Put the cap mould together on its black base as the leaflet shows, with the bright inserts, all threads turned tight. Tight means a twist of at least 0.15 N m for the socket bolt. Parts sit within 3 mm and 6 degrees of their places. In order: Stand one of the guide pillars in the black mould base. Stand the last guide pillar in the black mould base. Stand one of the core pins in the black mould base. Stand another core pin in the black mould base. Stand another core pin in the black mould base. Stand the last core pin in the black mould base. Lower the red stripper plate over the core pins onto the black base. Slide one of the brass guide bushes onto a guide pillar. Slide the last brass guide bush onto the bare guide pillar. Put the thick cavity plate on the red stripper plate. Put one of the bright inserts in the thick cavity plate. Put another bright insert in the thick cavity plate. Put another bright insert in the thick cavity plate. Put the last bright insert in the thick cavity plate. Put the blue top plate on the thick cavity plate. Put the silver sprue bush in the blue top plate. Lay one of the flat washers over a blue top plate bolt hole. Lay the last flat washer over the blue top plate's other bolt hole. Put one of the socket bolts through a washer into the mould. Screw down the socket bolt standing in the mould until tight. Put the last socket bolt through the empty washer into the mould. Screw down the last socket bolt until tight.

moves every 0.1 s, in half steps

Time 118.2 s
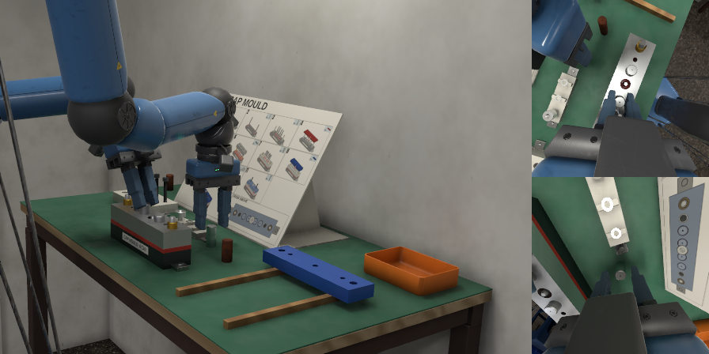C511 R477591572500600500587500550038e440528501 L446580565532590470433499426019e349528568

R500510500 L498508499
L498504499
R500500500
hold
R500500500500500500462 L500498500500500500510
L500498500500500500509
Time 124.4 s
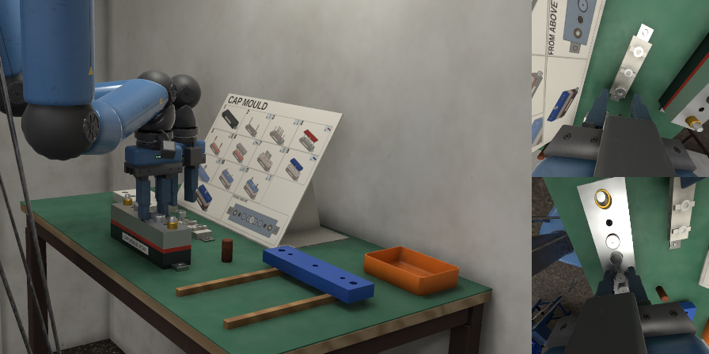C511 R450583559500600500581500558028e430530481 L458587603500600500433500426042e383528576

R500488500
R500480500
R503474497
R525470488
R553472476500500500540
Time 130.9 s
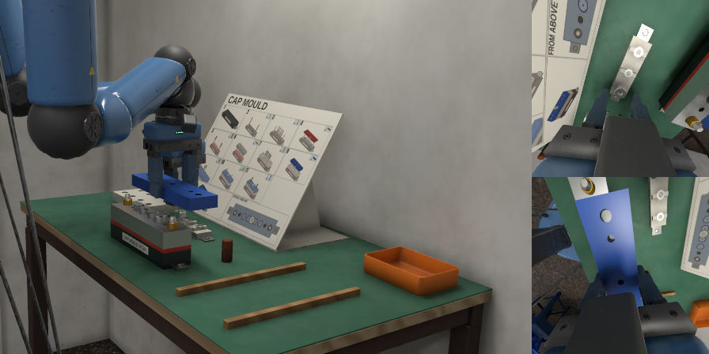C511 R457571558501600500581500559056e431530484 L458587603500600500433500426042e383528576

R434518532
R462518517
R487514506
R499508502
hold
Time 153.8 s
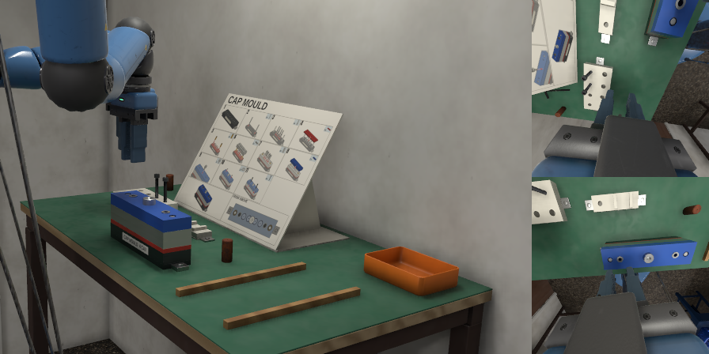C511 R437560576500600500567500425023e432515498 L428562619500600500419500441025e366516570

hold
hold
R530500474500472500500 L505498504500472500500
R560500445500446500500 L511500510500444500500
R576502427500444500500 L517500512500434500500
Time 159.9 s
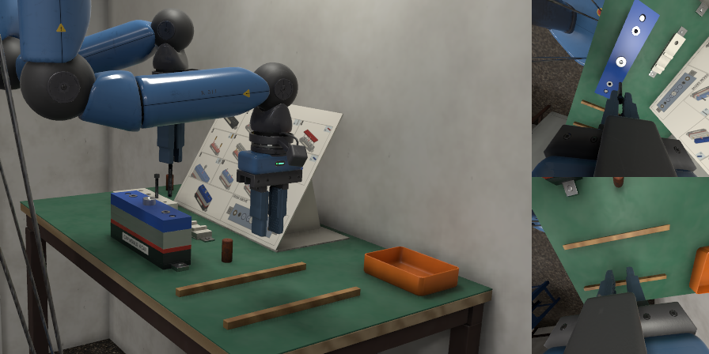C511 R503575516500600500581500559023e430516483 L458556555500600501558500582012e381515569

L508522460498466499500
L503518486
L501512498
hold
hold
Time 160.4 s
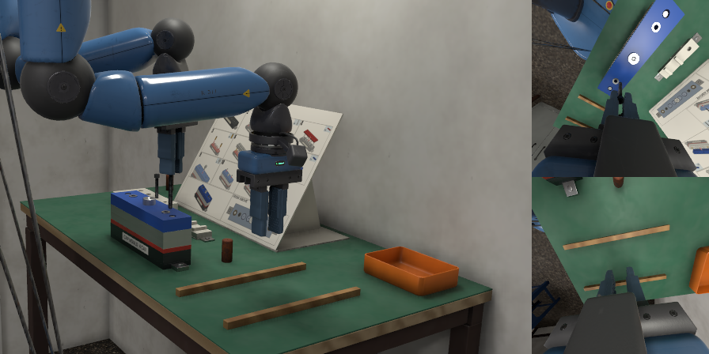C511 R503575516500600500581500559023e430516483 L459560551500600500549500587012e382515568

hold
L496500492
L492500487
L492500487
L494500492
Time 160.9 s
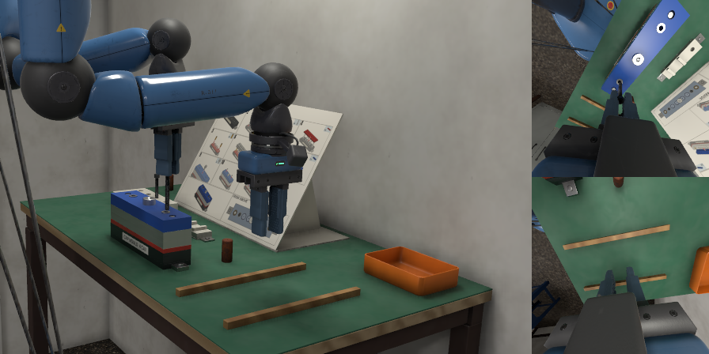C511 R503575516500600500581500559023e430516483 L458560549500600500549500587012e381515568

L498504495
L499508497
L500508500
L500506500
hold
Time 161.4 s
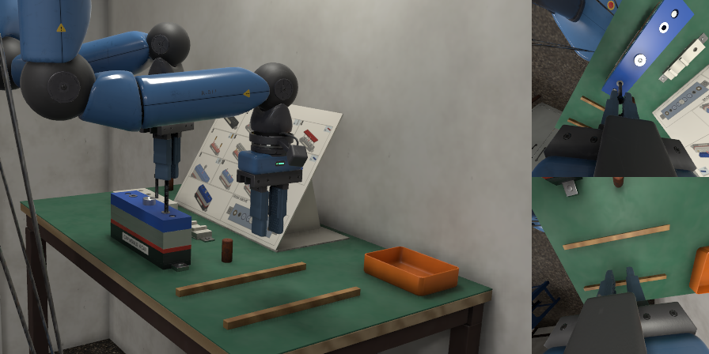C511 R503575516500600500581500559023e430516483 L458562549500600500549500587012e381515568

L500500500502500501500
hold
hold
L500506500
L501516498
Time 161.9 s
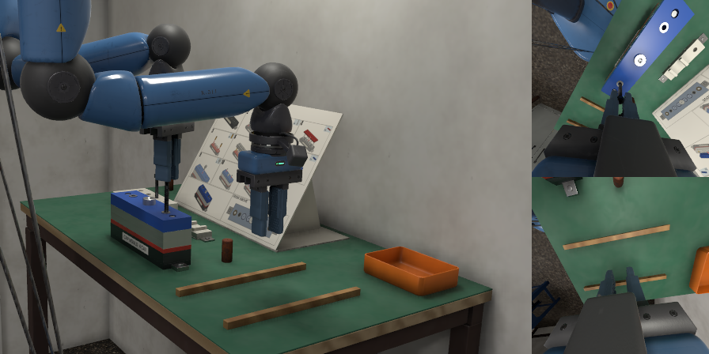C511 R503575516500600500581500559023e430516483 L458563548500600501549499587012e381515568

L501524498
L500530500
L500542500
L500548500
L500538500
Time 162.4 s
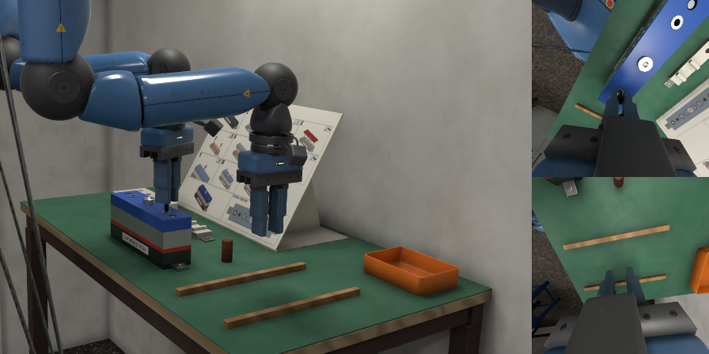C511 R503575516500600500581500559023e429516483 L458573548500600501549500587012e381515568

L500526500
L500514500
L500508500500508500500
L503502499499550497500
L503500499499592497500
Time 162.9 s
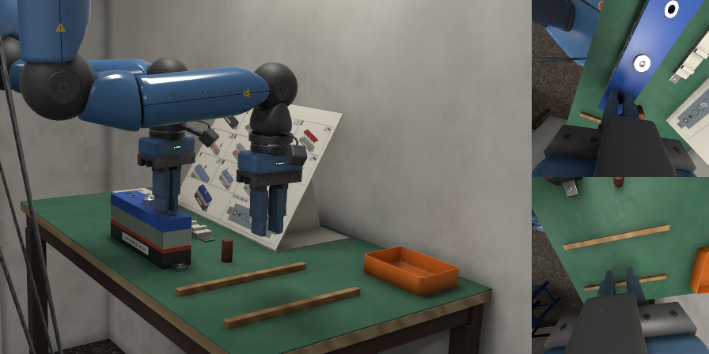C511 R503575516500600500581500559023e429516483 L457576548500600500570500572012e380515568

L503500499500612500500
L503500499500616500500
L503500499500616500500
L503500499500618500500
L503500499500618500500
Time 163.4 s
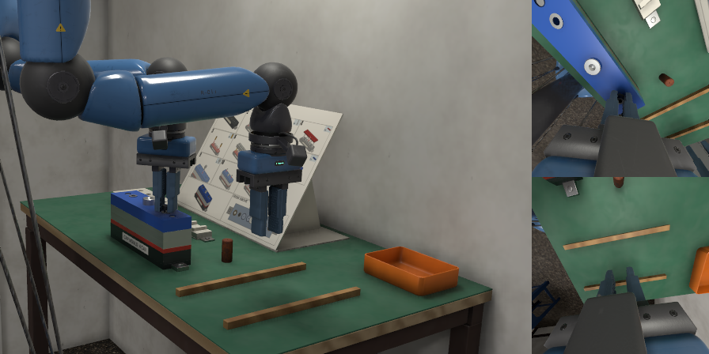C511 R503575516500600500581500559023e429516483 L457576548500600501596500471012e380515568

L503500499500616500500
L503500499500616500500
L503500499500618500500
L503500499500618500500
L503500499500616500500
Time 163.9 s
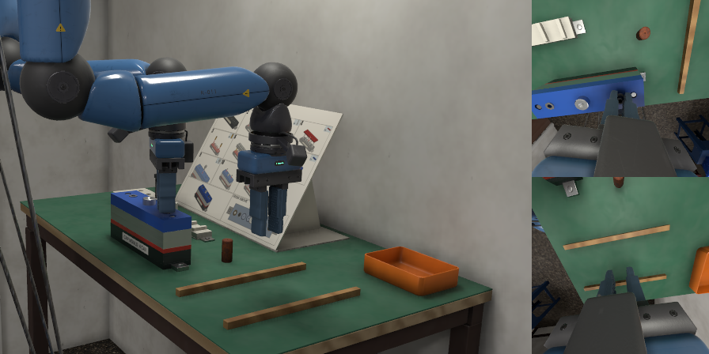C511 R503575516500600500581500559023e430516483 L457577548501600500517500401012e380515568

L503500499500616500500
L503500499500618500500
L503500499500618500500
L503500499500616500500
L503500499500616500500
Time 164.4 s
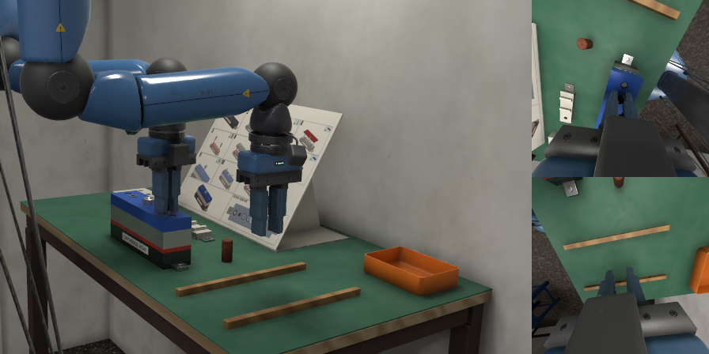C511 R503575516500600500581500559023e430516483 L457577548500600500420500440012e380515568

L503500499500618500500
L503500499500618500500
L503500499500618500500
L503500499500616500500
L503500499500616500500
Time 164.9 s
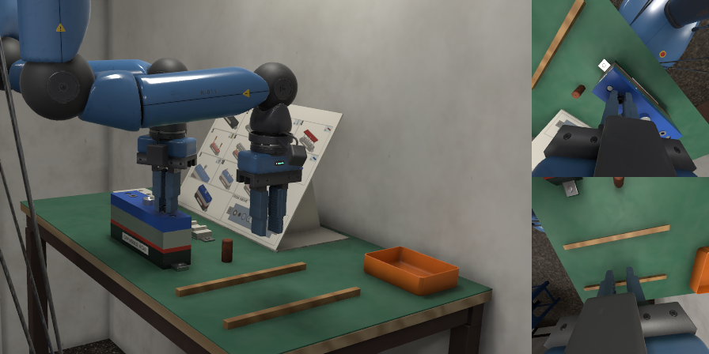C511 R503575516500600500581500559023e430516483 L457577548499600500410500544012e380515568

L503500499500618500500
L503500499500618500500
L503500499500616500500
L503500499498608499500
L503500499498568499500
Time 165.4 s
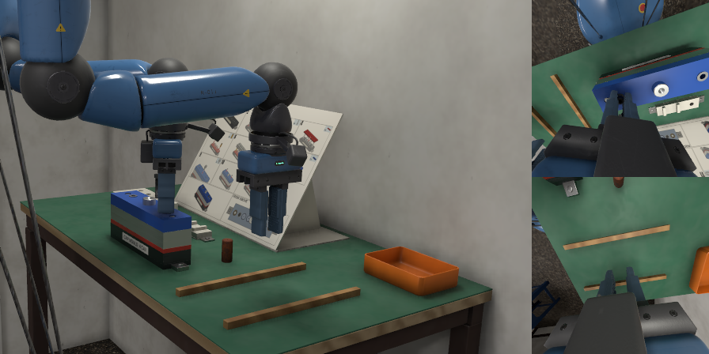C511 R503575516500600500581500559023e430516483 L457577548499600500492500600012e381515568

L503500499501524498500
hold
hold
L503500499500500500510
L503500499500500500509
hold
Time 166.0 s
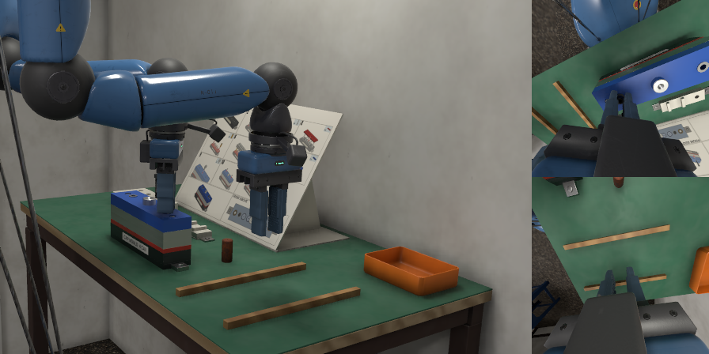C511 R503575516500600500581500559023e430516483 L458577548500600500497500600020e380515568

hold
L500500500500490500500
L498500499500450500500
L497498501500408500500
L499498502500388500500
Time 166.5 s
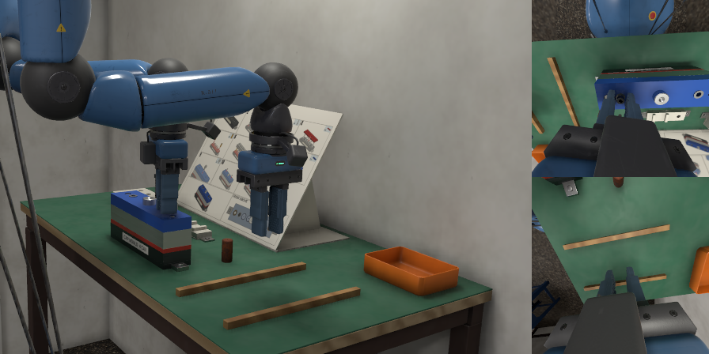C511 R503575516500600500581500559023e430516483 L458577548500600500452500588021e380515568

L500498500500384500500
L501500498500384500500
L500500500500384500500
L500498500500384500500
L500498500500382500500
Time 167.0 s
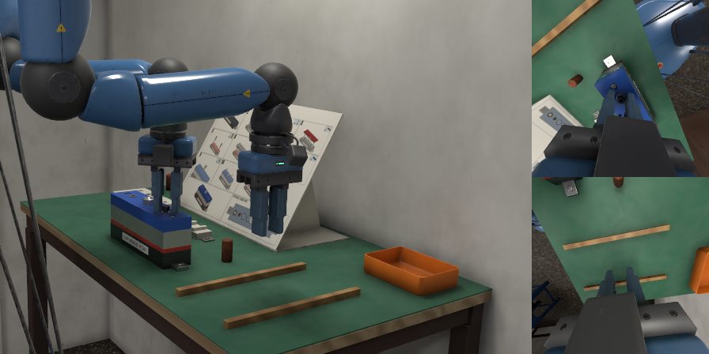C511 R503575516500600500581500559023e430516483 L458576548500600500400500497021e380515568

L500500500500382500500
L500500500500384500500
L498498499500384500500
L498498499500384500500
L500500500500384500500
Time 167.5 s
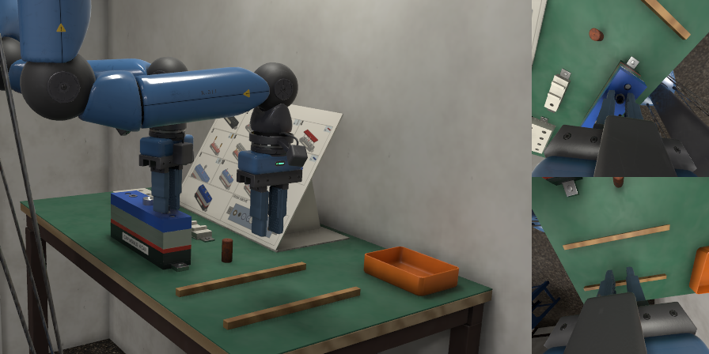C511 R503575516500600500581500559023e429516483 L458576548500600500458500409021e380515568

L500500500500384500500
L500498500500384500500
L500498500500384500500
L500498500500384500500
L500500500500382500500
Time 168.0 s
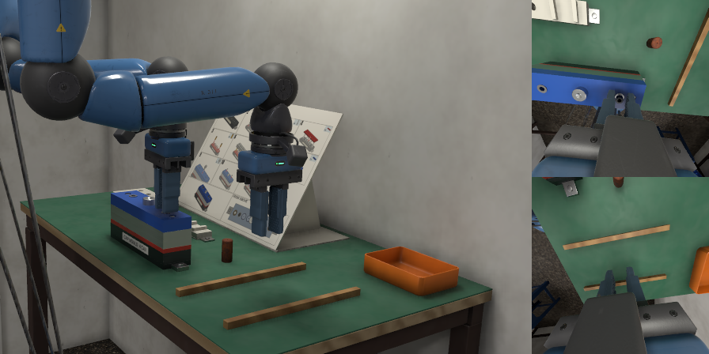C511 R503575516500600500581500559023e430516483 L458576548500600500561500421021e380515568

L500500500500382500500
L500498500500384500500
L500498500500384500500
L500498500500384500500
L500500500500384500500
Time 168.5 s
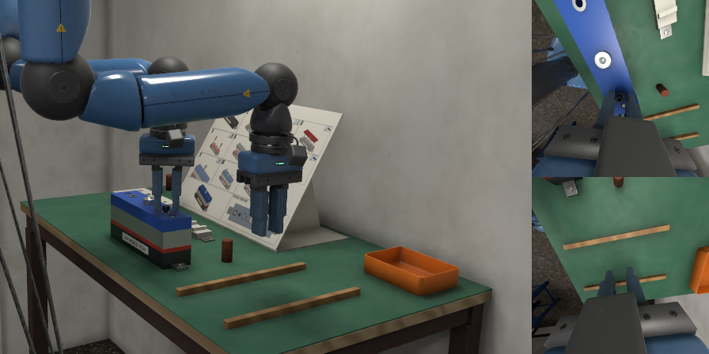C511 R503575516500600500581500559023e430516483 L458576548499600500598500519021e381515568

L500500500501384498500
L500498500501384498500
L500498500500392500479
L500500500500432500500
L500500500500476500500
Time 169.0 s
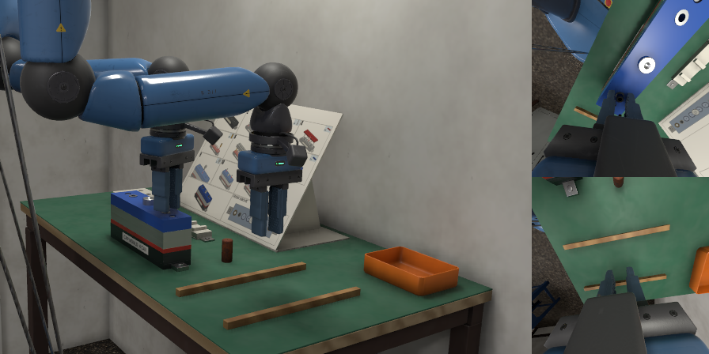C511 R503575516500600500581500559023e430516483 L458576548500600500550500586016e381515568

L498500499500496500500
hold
hold
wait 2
L500498500500550500500
L500498500500598500500
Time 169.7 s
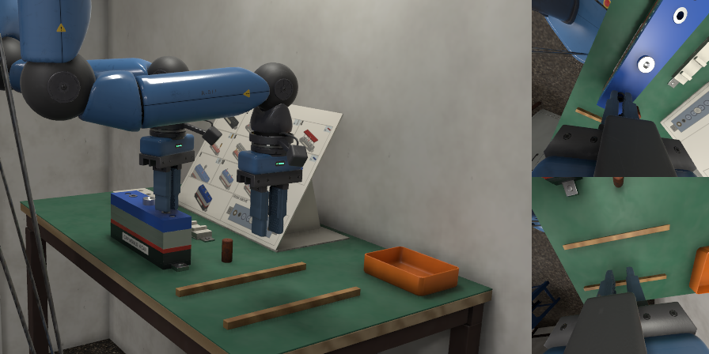C511 R503575516500600500581500559023e430516483 L458576548500600500562500578011e380515568

L500500500500614500500
L502500501500616500500
L502500501500616500500
L502500501500616500500
L502500501500616500500
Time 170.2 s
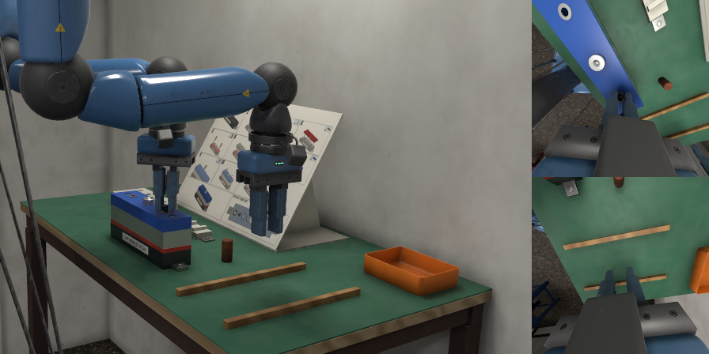C511 R503575516500600500581500559023e429516483 L457576548500600500598500481011e380515568

L504500501500616500500
L504500501500616500500
L504500501501618498500
L504500499501618498500
L506500500500616500500
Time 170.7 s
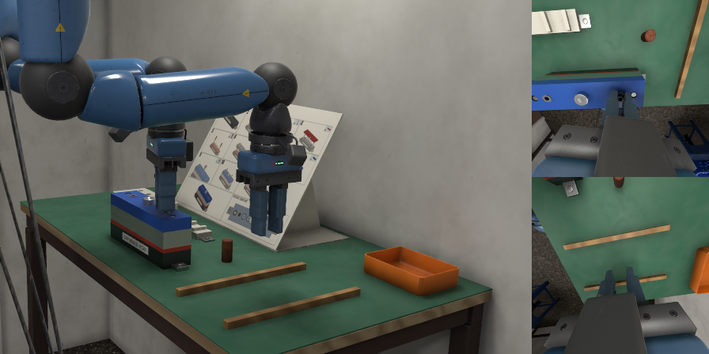C511 R503575516500600500581500559023e429516483 L457576548500600500527500404011e380515568

L506500500500616500500
L507500498499616497500
L505500498499618497500
L505500498499618497500
L505500498498616499500
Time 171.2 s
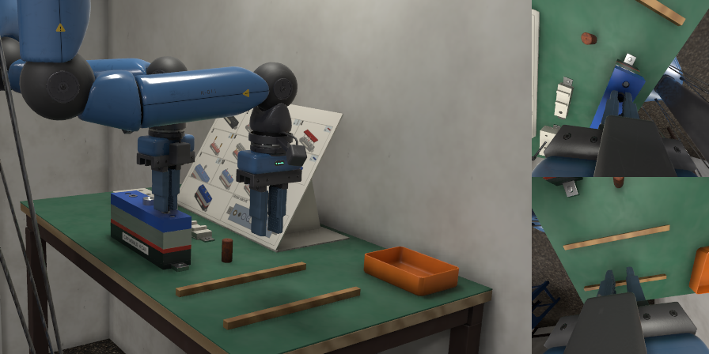C511 R503575516500600500581500559023e430516483 L457576549500600500426500432011e380515568

L506500496500616500500
L504500495501616498500
L504500495498618499500
L504500495498618499500
L503500497498616499500
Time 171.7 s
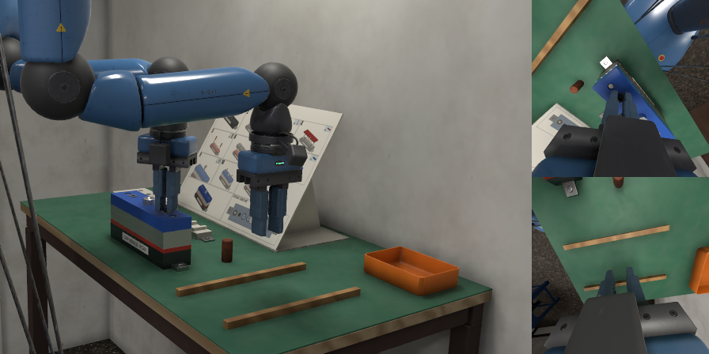C511 R503575516500600500581500559023e430516483 L458576549499600500406499535011e380515568

L501500496498616499500
L501500496498616499500
L501500496498618499500
L501500496498610499510
L501500498500568500500
